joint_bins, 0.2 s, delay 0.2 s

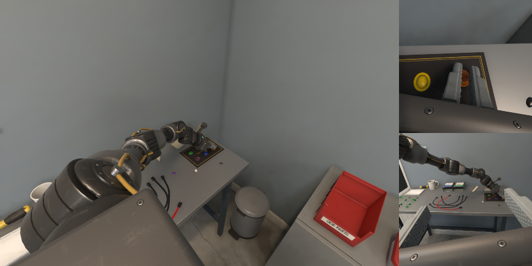R joints 57 44 -40 105 -52 43 -125, 482 -114 412, -20 98 -7, 97 21 15, 110. L joints 37 50 -34 40 -36 12 -139, 643 609 26, 76 -18 -63, -23 -97 0, 12. Torso joints 851. Camera 105 67 710, 50 61 -61, 78 -63 0

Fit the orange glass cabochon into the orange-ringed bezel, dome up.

128 128 128 128 128 128 128 255 129 127 127 126 128 129 127 26 128
